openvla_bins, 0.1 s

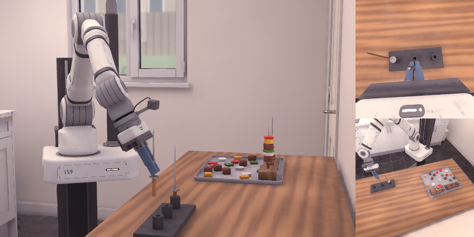R -62 130 1306, 48 87 0, -23 13 -96, 3. Base. Camera 432, 0 -99 -12

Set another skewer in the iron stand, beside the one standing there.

133 129 127 128 128 128 0 128 128 128
